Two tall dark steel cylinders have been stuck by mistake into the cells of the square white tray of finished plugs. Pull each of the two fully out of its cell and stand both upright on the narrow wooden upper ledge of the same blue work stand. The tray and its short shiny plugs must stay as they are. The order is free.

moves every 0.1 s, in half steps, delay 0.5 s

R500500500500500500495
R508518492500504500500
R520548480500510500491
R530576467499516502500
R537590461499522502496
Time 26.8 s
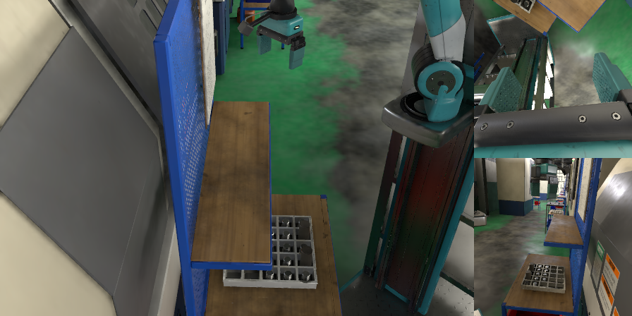C538 R523649540500600500432500574094e592564527

R539594459499526502500
R539600459499528502495
R535598460497530503500
R530598459497530503495
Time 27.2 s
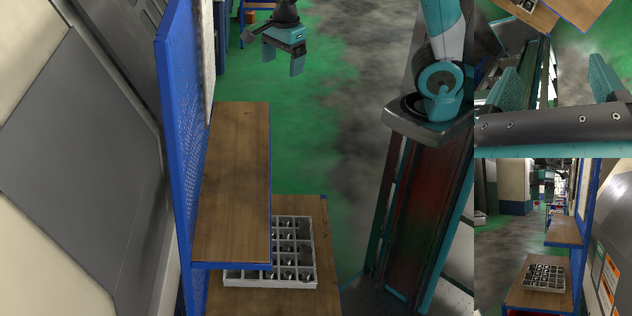C538 R525653538500600500435500576084e591564527

R526600458497532503500
R522602459499532504495
R516604460499532504500
R512604461499532504495
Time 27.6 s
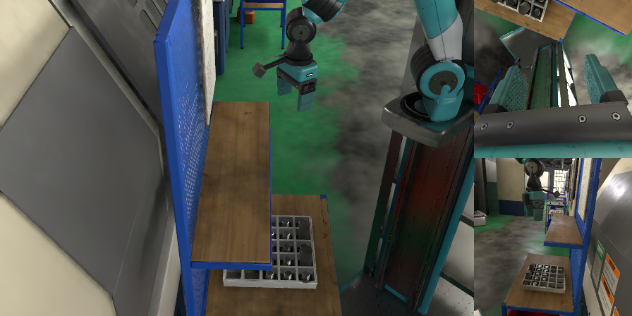C538 R533675529498600499452500588075e586566526

R511606464499530504500
R509606464499528504500
R508606467499526502500
R506606467499524502500
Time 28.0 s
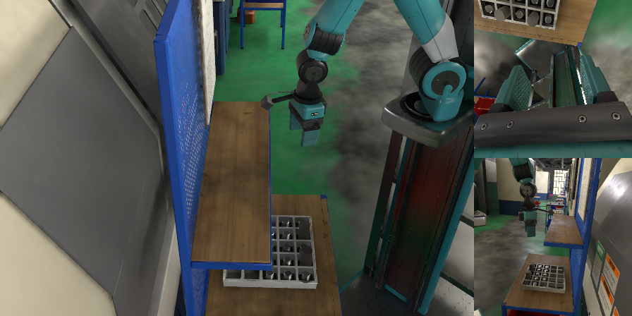C538 R538697520495600499473500596065e571572523

R504608470501518502500
R503606474501508502500
R503596481
R503576489
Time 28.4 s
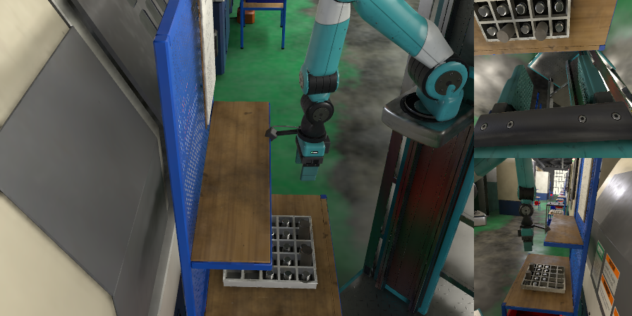C538 R540719513492600500494500600060e551588515

R502550493
R501520498
hold
hold
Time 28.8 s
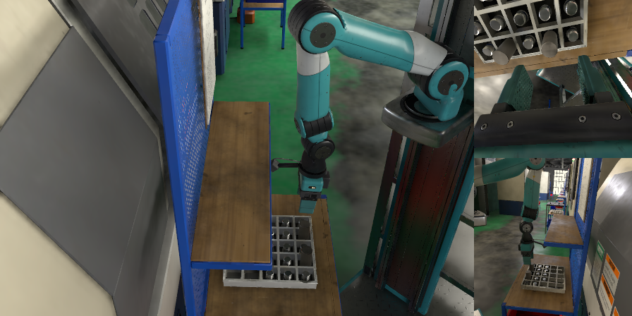C538 R541741507491600501504500600060e537611504

R500504500
R500524500
R501544498
R501552498500502500500
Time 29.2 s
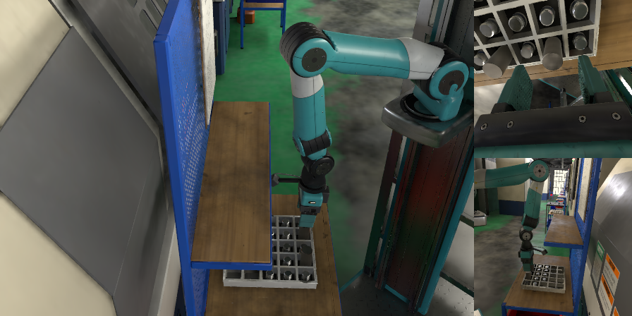C538 R542750506491600500504500600060e533623501

R501548498
R500538500
R500528500
hold
R500506500
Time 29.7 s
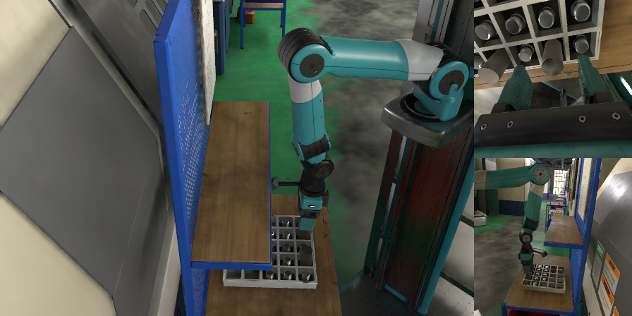C538 R542754505491600500504500600060e532628501

hold
R500500500500500500460
R500498500500500500460
R500500500500500500460
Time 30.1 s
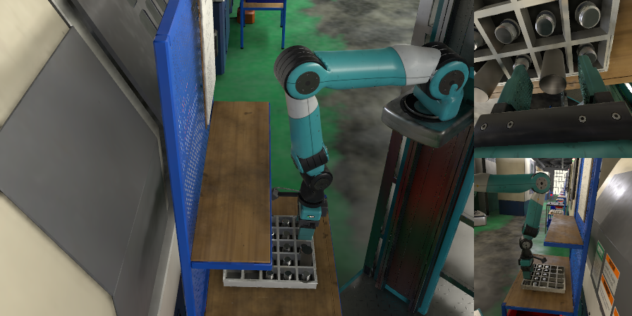C538 R542763505491600501505500600060e530636500

R500500500500500500471
hold
hold
R500486500
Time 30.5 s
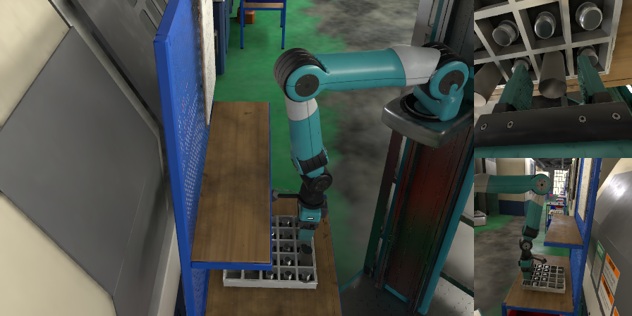C538 R542763505491600500505500600047e530637500

R500462500
R500440500
R500428500
R500442500
R500470500
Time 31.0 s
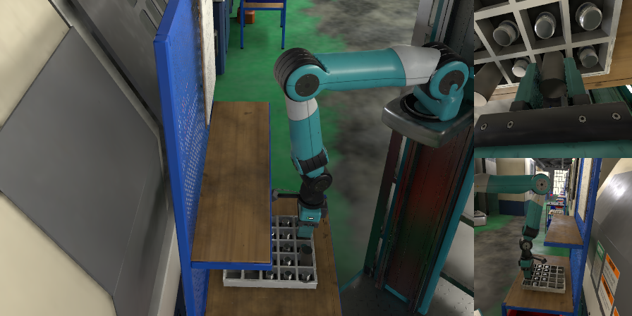C538 R542763505491600501505500600029e530637500

hold
hold
R500498500
R500492500
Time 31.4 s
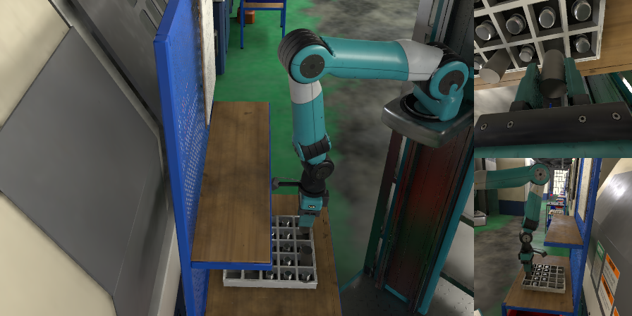C538 R542751505491600500505500600029e532626501

R500460500
R498424501
R494400500
R492392500
R496388499
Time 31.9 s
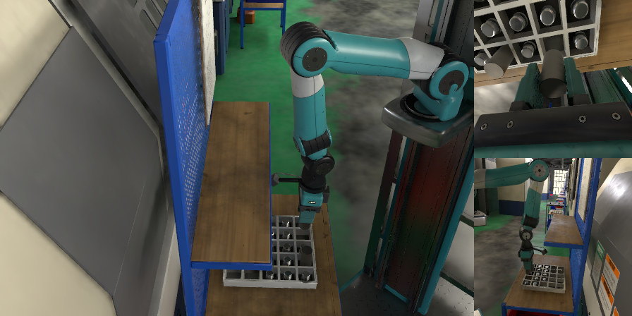C538 R542749505491600500505500600029e533623501

R498388499
R498390499
R496390499
R490388501
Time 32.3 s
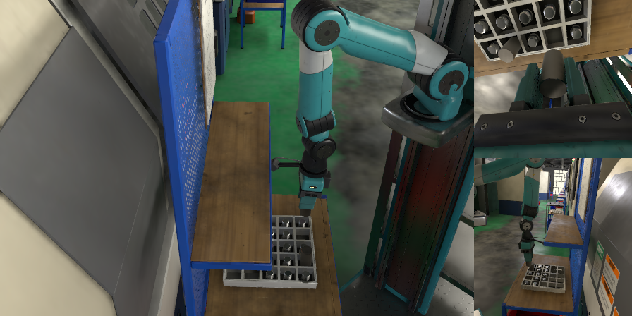C538 R541734505491600500505500600029e539609503

R485390500
R475390500
R467394501
R451402503
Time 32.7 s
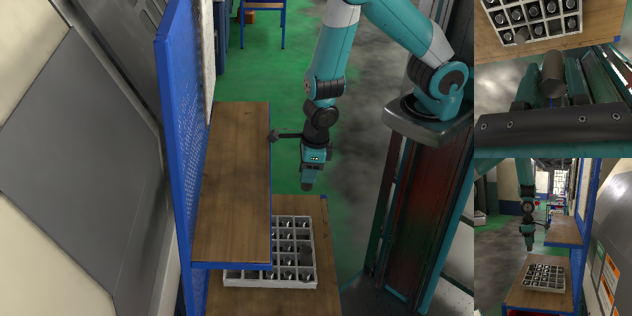C538 R540711505491600500505500600029e554587507

R438412502
R420426503
R410446504
R402472504
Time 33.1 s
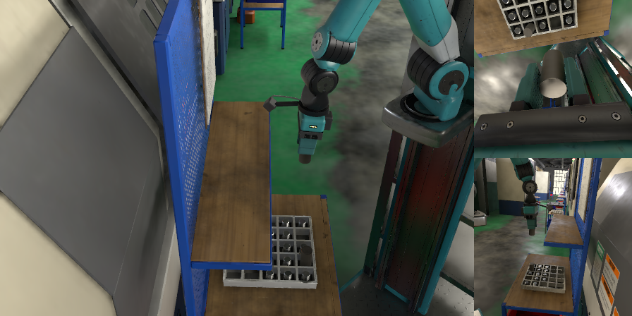C538 R537688505491600500505500600029e575571513

R401490502
R418508503
R439514504
R467510501
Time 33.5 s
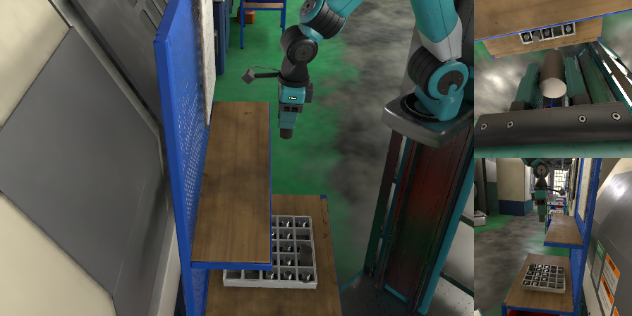C538 R523671506491600500505500600029e583567516

R489502499
hold
hold
R502514499
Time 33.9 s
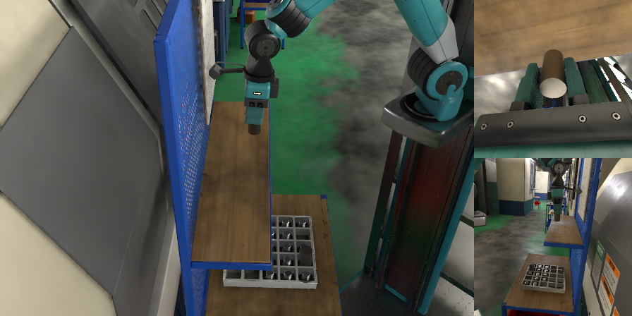C538 R505670507492600500505500600029e572572516

R502530499
R500536500
R500526500
R501520502
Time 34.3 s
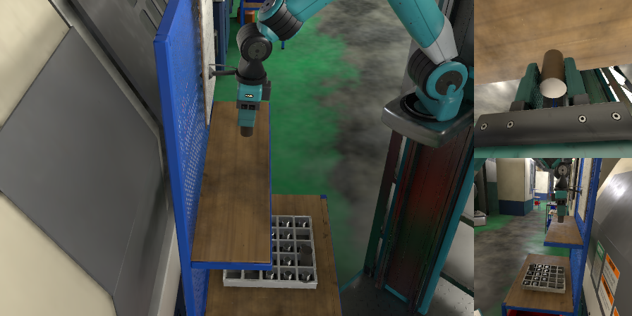C538 R502671507491600500505500600029e568574516

R502512501
R502504499
hold
hold
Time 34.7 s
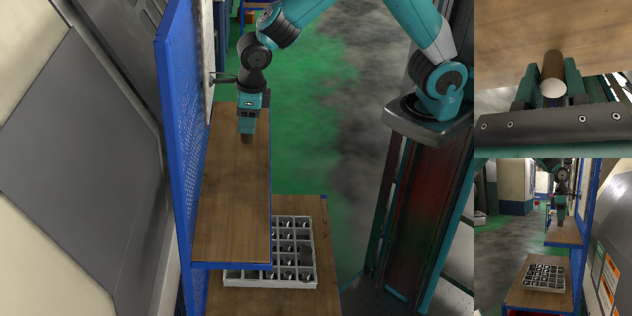C538 R502677507491600500505500600029e565576515

R500504500500500500530
hold
hold
hold
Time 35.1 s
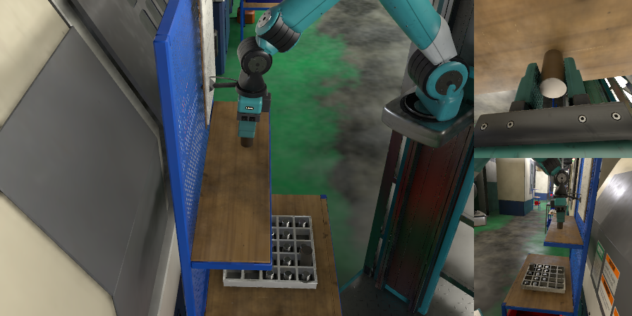C538 R502679507491600501505500600029e564577515

R502488499
R502468499
R517452495
R545448490
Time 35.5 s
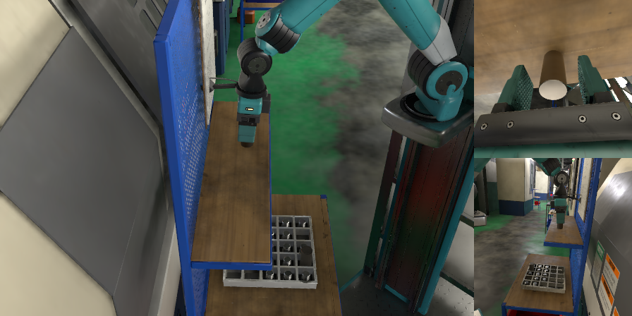C538 R502680507491600501505500600059e564577515

R572462483
R586488475499500498500
R591520467499500496500
R583552463
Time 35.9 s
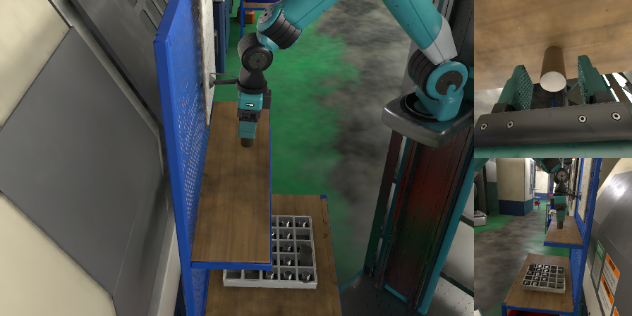C538 R502675507491600501505500600059e565576515

R569576465501500496500
R559590465
R545596467498500494500
R539602467
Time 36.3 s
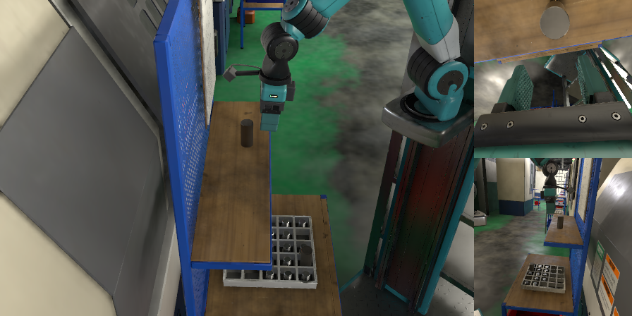C538 R517670502491600500505500600059e578569515

R531604469499500496500
R528602472499498496500
R521606471498500494500
R519606472499500496500
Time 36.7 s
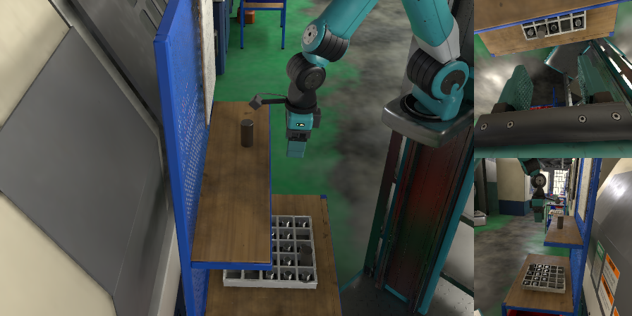C538 R531686495494600501505499600059e577570510

R516606473499500498500
R512606474501500498500
R506604478499500498500
R504606484
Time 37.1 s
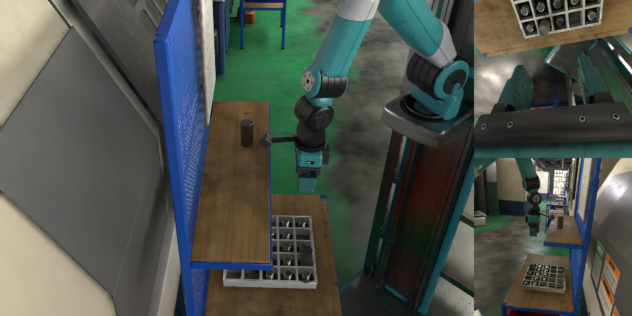C538 R537707489497600500504500600059e563581500

R502596491
R501578496500500500500
R500552500
R500524500
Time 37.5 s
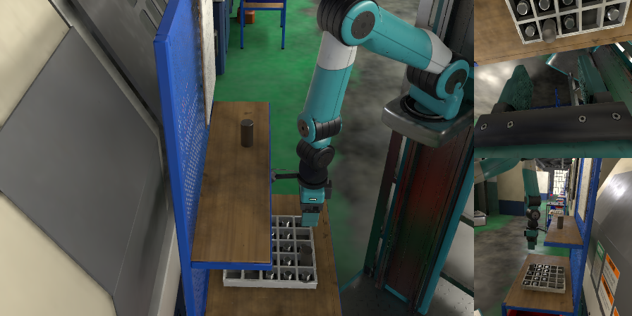C538 R540730483499600501505499600059e550600489

hold
R500498500
hold
R500512500
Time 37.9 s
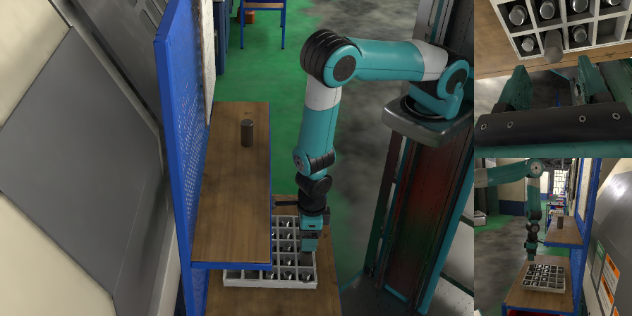C538 R541748482500600500505500600059e542619483

R504534499
R504550499
R504552499
R500544500
R500536500
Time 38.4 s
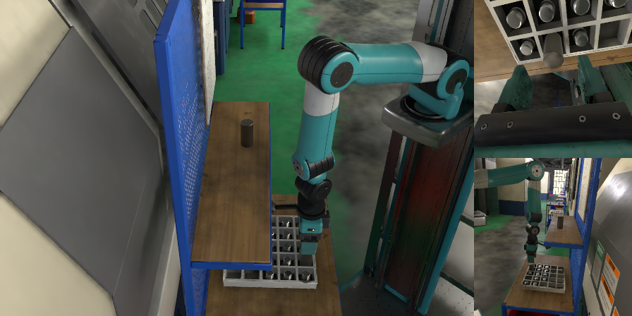C538 R541750482500600500504500600059e541622482

R500520500
R500508500
hold
R500500500500500500460
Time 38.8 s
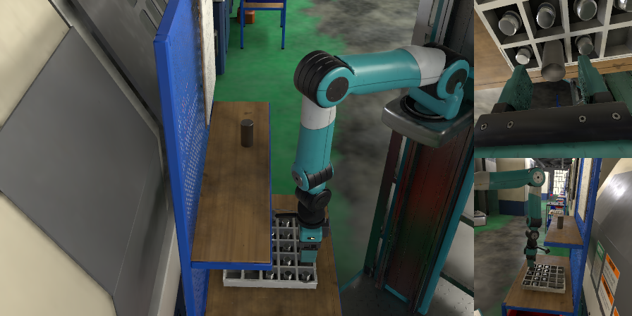C538 R541758482500600500505500600059e540630481

R500500500500500500460
R500500500500500500460
R500500500500500500468
R500496500
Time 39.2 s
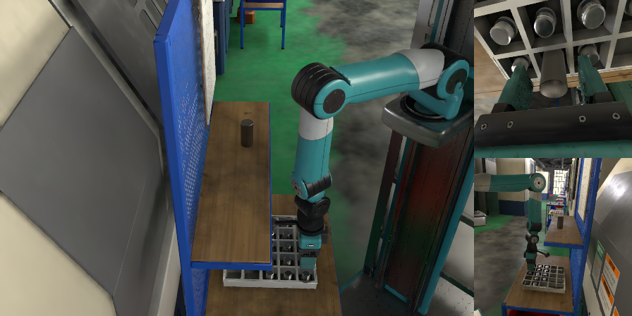C538 R541763482500600500505500600059e539635480

R500474500
R500448500
R500432500
R500432500
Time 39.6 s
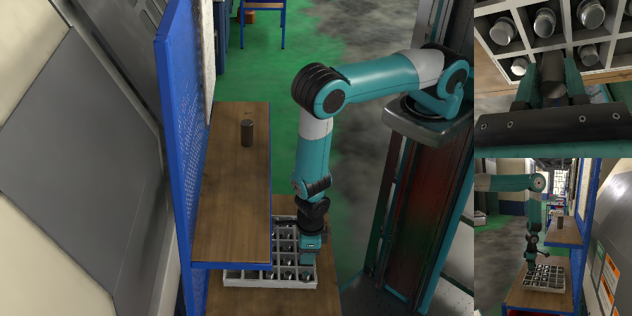C538 R541763482500600500504500600029e539635480

R500454500
hold
R500498500
hold
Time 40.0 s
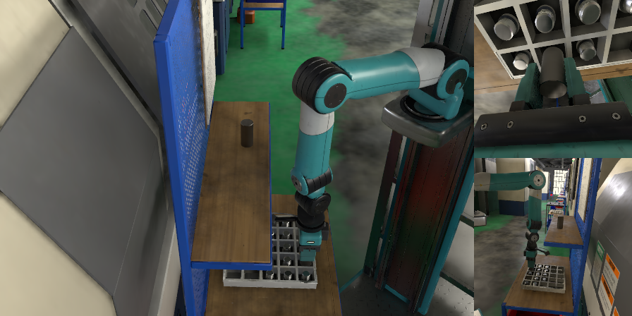C538 R541759482500600500505500600029e539631481

R500492500
R494462500
R487426499
R487402499
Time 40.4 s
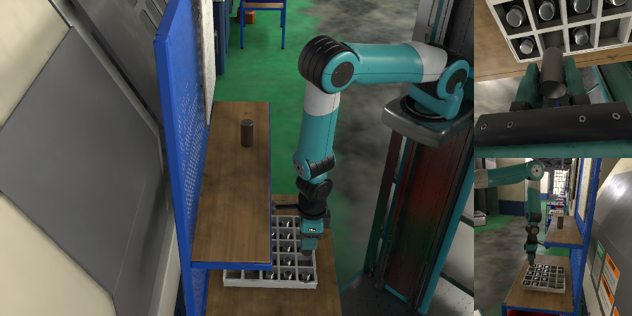C538 R541750482500600500504500600029e542621482

R490392501
R494388500
R494388500
R496392499
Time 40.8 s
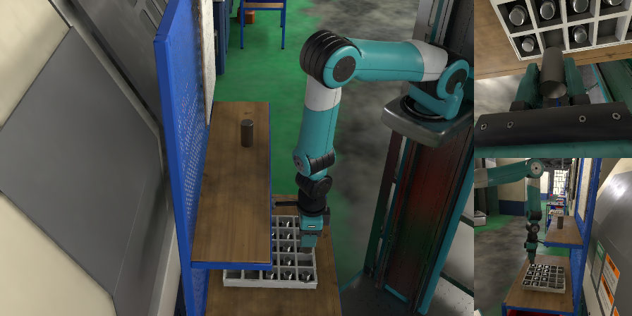C538 R540745482500600500504500600029e542619483

R494390502
R492386500
R487390499
R481392499
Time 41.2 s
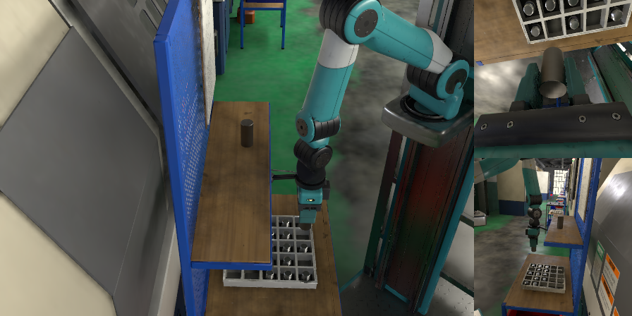C538 R538723482500600500505500600029e551599488

R473396501
R461398500
R444406500
R424426502
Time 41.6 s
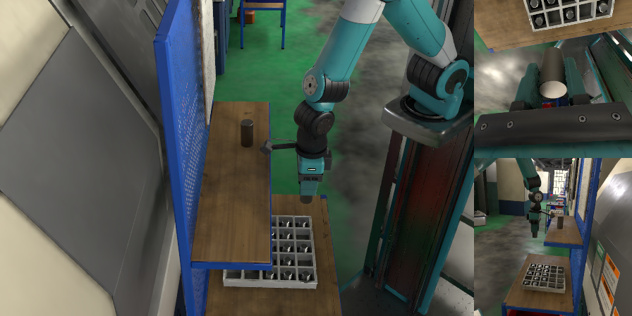C538 R537700482500600500505500600029e565581496

R412448503
R400472504
R404494503
R416510504
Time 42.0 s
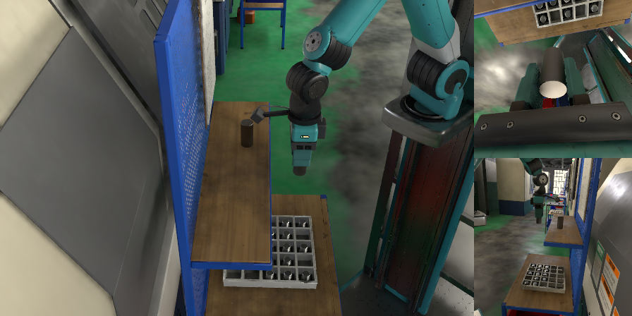C538 R531678482500600500505500600029e577571504

R441514503
R467508501
R489502499
hold
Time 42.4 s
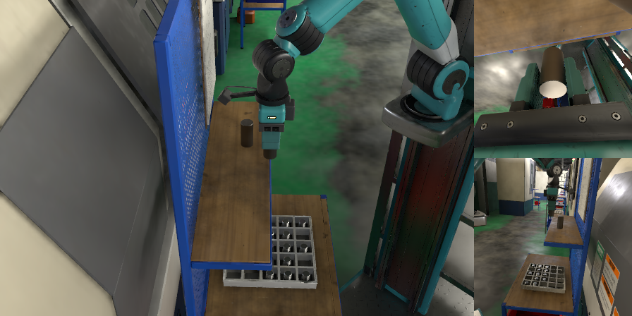C538 R512669482500600500505500600029e573573506

hold
R500514500
R500530500
R500534500
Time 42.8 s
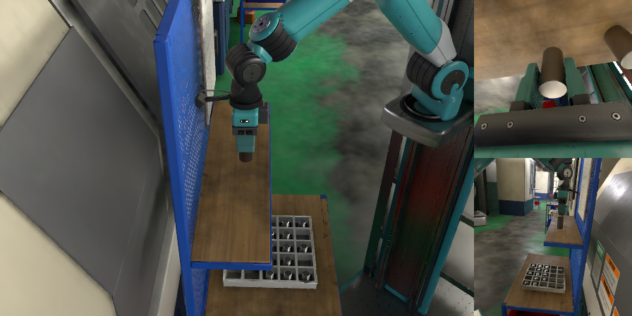C538 R501672483500600500505500600029e563579505

R502526499
R500518500
R500512500
hold
